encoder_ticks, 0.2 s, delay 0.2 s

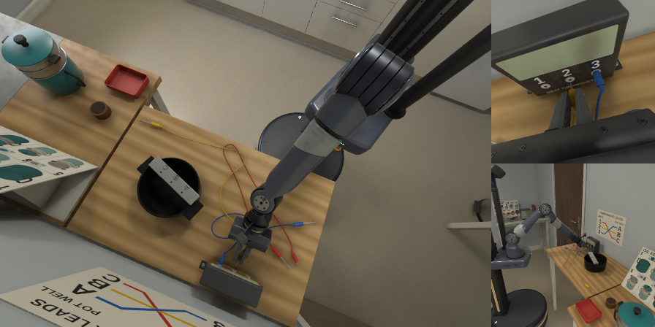R joints 0 56 77 94 15 72, 730 63 44, 71 26 -65, 35 -94 0, 11. Torso joints 498. Base. Camera 696 -11 751, -27 -14 -95, -67 74 7
2042,2684,2927,3119,2216,2872,11,498,0,0,2048

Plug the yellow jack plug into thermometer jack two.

2039,2697,2897,3053,2215,2940,0,498,0,0,2048
